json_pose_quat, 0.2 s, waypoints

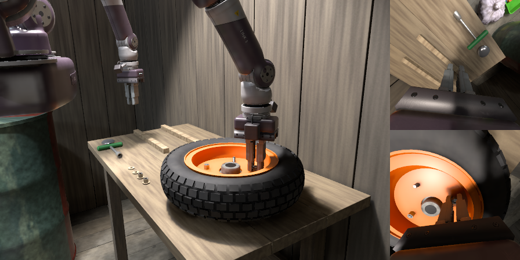R 534 -141 95, 0 -1 -100, 66 -75 1, 12. L 359 452 187, 0 0 -100, -67 74 0, 13. Base. Camera 142 -721 380, 36 89 -27, 92 -39 -4
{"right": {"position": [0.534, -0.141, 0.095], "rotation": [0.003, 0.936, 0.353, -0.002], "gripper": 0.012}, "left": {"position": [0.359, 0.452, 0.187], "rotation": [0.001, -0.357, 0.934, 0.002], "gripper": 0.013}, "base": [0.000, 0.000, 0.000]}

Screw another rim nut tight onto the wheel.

{"right": {"position": [0.533, -0.141, 0.095], "rotation": [0.004, 0.944, 0.329, -0.002], "gripper": 0.007}}
